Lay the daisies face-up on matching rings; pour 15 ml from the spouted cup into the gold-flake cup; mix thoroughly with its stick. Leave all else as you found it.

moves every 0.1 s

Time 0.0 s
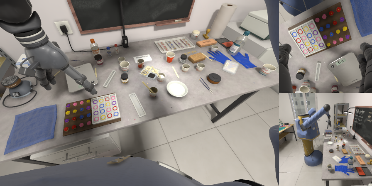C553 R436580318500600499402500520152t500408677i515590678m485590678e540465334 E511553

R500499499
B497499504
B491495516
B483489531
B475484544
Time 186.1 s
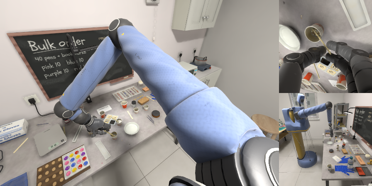C536 R442672373530590531406534495000t500491677i515510678m485510678e484518381 E466536

R501496499500500502500t500502499i500499500m500499500
R504494499501500507500t500505498i500497499m500498499
R507492499502500511500t500507497i500496498m500497498e529490511
R508490498502500513500e539495516
R508490498501500514500m500497499e552507523
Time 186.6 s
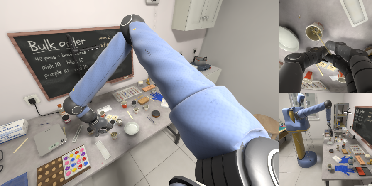C536 R445668373514593534402517496000t500494676i515509678m485508677e495514385 E466536

R509492499501500515500i500496498e556512523
R509493499502499515500e554514520
R508493498502499515500e558521520
R509493498502500515500e560525518
R510495498501500515500e561524514
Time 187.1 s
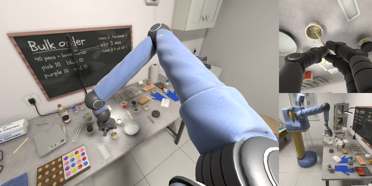C536 R449665373487592537401488495000t500494676i515509678m485508677e526523396 E466536

R510496497501500515500e567533513
R511497498502500515500e569538510
R511497499502500514500
R508498498502500512500
R505498498501500508500
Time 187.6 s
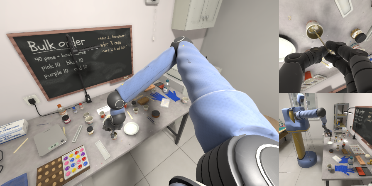C536 R453664372466585539407465495000t500494676i515509678m485508677e556537399 E466536

R502498498500499505500
R500499498500499502500
hold
hold
hold
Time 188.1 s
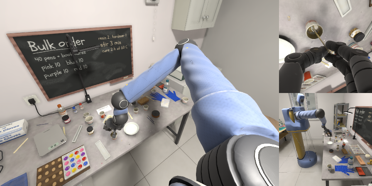C536 R454664372463584539408462494000t500494676i515509678m485508677e562540399 E466536

hold
hold
R500498496
R501498494
R503498498
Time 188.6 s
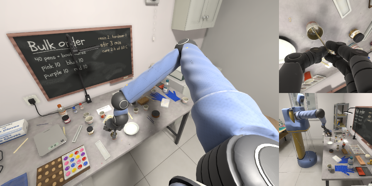C536 R454664371463584539408462494000t500494676i515509678m485508677e562540399 E466536

R505499503
R502499507
R496499509
R489498502e493499501
R486498493e482497502
